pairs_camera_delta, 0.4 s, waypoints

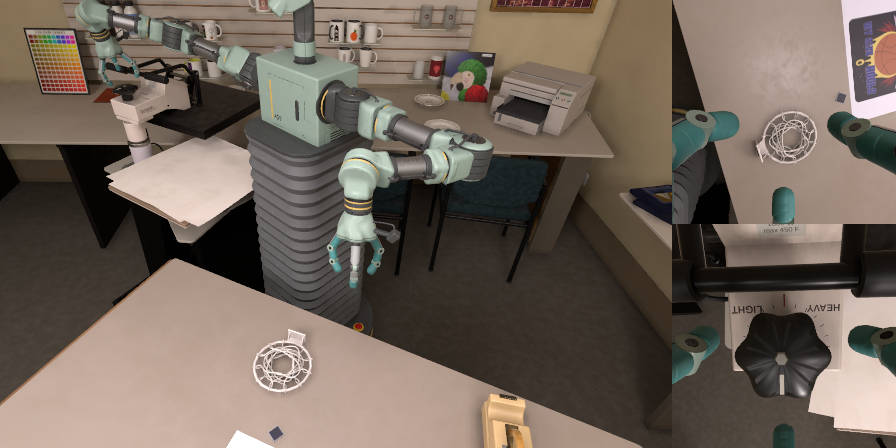R -827 -576 1644, 5 61 79, 50 68 -54, 99, tips 0 -58 147, 50 29 147, -50 29 147. L 41 109 972, -4 92 39, -6 38 -92, 70, tips 0 43 147, 38 -22 147, -37 -22 147. Base. Camera 1054, 2 -79 -61

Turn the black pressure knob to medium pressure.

R: position x=-8 y=+46 z=+43 rotation rx=-0.2 ry=-0.5 rz=+0.3 grip=+1 thumb thumb_x=+0 thumb_y=+0 thumb_z=+0 index index_x=+0 index_y=+0 index_z=+0 middle middle_x=+0 middle_y=+0 middle_z=+0 | L: position x=+0 y=+0 z=+0 rotation rx=+0.0 ry=+0.0 rz=+0.0 grip=-1 thumb thumb_x=+0 thumb_y=+0 thumb_z=+0 index index_x=+0 index_y=+0 index_z=+0 middle middle_x=+0 middle_y=-1 middle_z=+0 | base forward=+0 left=+0 turn_left=+0.0
